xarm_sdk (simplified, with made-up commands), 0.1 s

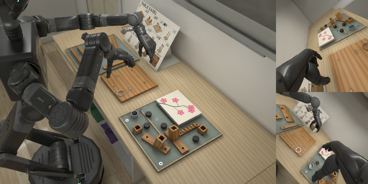R 399 -199 1173, 0 0 -100, 87 50 0, 96, tips 15 -12 123, 21 106 124, 4 106 125, -13 107 122, -28 104 102. L 609 45 1015, -1 -1 -100, -45 89 0, 47, tips 15 -5 125, 15 -89 125, 6 -44 74, -10 -40 66, -22 -39 60. Base. Camera 237 -1059 1887, 20 68 -70, 96 -28 0
right.set_servo_cartesian([399.1, -199.4, 1172.9, -179.8, -0.1, 119.8])
right.set_gripper_position(850)
right.move_thumb(14.9, -12.0, 123.1)
right.move_index(21.1, 105.6, 124.2)
right.move_middle(3.9, 106.3, 125.3)
right.move_ring(-12.5, 106.7, 121.6)
right.move_little(-28.2, 104.4, 102.2)
left.set_servo_cartesian([609.2, 44.9, 1014.6, -179.9, -0.5, -153.1])
left.set_gripper_position(414)
left.move_thumb(15.4, -4.6, 124.5)
left.move_index(15.2, -89.2, 125.5)
left.move_middle(6.1, -43.5, 74.4)
left.move_ring(-9.9, -40.0, 66.3)
left.move_little(-21.5, -39.1, 59.9)
base.move(0.0, 0.0, 0.0)

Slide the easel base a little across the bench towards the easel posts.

right.set_servo_cartesian([398.8, -199.2, 1173.0, -179.8, -0.1, 119.9])
left.set_servo_cartesian([625.8, 60.7, 962.1, -180.1, -0.2, -159.9])
left.set_gripper_position(413)
left.move_index(14.5, -89.7, 125.3)
left.move_middle(6.1, -43.5, 75.0)
left.move_ring(-9.7, -40.1, 66.7)
left.move_little(-20.5, -39.1, 59.9)
base.move(0.2, -0.1, 0.0)
